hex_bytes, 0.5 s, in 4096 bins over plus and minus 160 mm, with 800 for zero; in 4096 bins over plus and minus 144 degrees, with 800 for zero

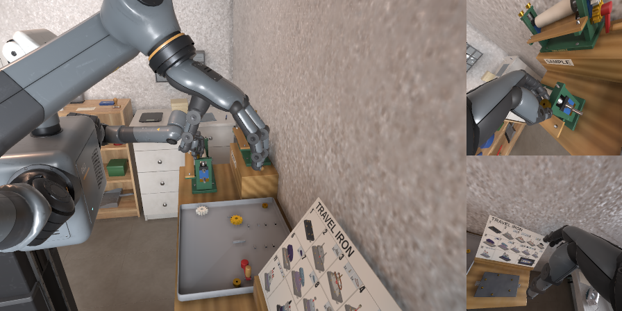R -17 186 405, 0 100 0, 98 1 -21, 96, tips 17 -13 122, 29 106 123, 6 107 125, -18 107 121. L -159 577 1182, 0 100 0, -41 0 -91, 16, tips 17 -31 123, 25 -63 124, 6 -63 124, -13 -40 64. Base. Camera 775, 0 44 90, 100 -1 0

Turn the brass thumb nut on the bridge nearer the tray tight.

8008008008008008000008008008008008008008008008008008008007FA80E7FE8017FFB27FF480B7BD7D680082C7ED80082D7E57FF7FF7C7800800800
